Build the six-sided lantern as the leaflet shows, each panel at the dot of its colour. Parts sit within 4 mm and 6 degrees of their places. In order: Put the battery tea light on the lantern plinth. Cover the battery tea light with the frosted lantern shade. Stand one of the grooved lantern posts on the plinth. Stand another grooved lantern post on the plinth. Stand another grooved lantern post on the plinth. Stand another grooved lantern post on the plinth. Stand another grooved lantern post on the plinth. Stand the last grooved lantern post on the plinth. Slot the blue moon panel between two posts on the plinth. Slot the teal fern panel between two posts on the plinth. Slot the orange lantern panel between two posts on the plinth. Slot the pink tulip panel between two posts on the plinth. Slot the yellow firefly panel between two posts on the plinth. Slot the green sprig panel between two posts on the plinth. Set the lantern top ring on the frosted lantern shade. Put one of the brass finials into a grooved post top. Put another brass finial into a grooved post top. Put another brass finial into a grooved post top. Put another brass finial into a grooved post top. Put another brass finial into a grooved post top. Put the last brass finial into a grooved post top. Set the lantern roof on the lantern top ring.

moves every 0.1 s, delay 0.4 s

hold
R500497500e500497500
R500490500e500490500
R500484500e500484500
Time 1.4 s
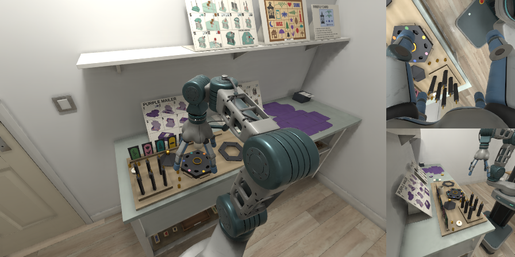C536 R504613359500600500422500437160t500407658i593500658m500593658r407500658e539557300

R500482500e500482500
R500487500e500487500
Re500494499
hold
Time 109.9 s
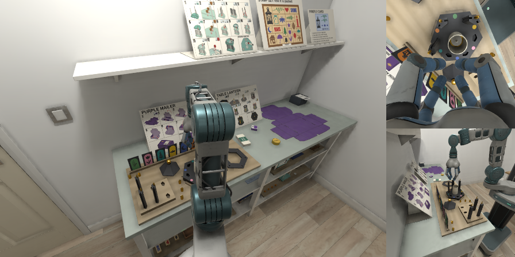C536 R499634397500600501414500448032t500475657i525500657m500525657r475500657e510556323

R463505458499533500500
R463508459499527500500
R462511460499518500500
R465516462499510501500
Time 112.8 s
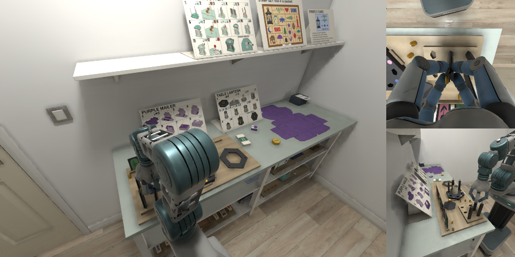C536 R459653352500600500405500530014t500482656i516500656m500516657r483500657e497557299

R519464512500529500500
R527466516500538500500
R532471518499542499500
R536476521499543499500
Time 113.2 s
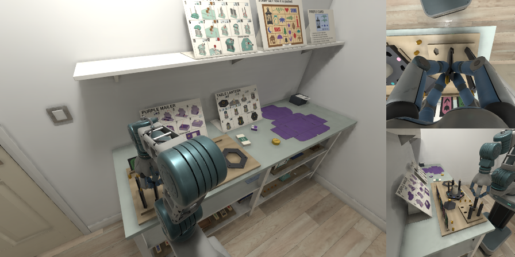C536 R460643353500600500407500537014t500482656i516500656m500516657r483500657e499558296

R538480522500543500500
R540485522500543500500
R541490521500543499500
R541497521500543499500
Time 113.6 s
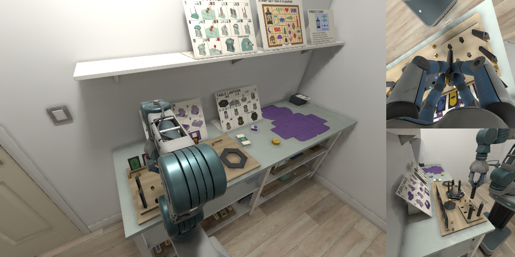C536 R472629359500600500440500580014t500482656i516500656m500516657r483500657e499559292

R541504521500543499500
R538515520500543500500
R534525518500542500500
R527534514501537499500
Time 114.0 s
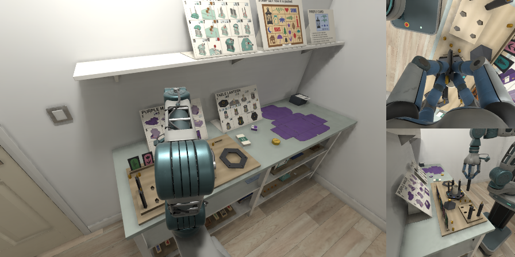C536 R491623369500600500507500600014t500482656i516500656m500516657r483500657e496558297

R519539510501529499500
R510535505501517499500
R503526502
R499514500
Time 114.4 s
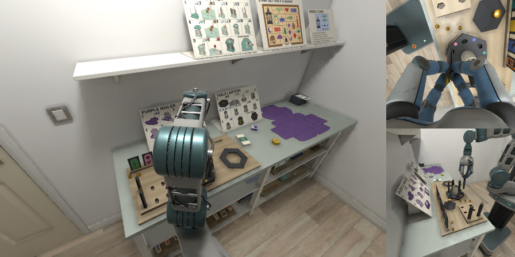C536 R505631376499600499558501581014t500482656i516500656m500516657r483500657e495556305

R499505500501500500500
R500501499500500500500
R500500500
hold
